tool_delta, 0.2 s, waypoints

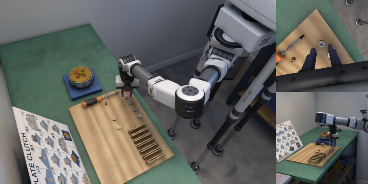R 2 877 681, 0 100 0, 100 0 7, 32. Base. Camera 933, 5 78 62, 100 -7 0

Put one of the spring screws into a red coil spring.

R503500511500500500500 B500500500
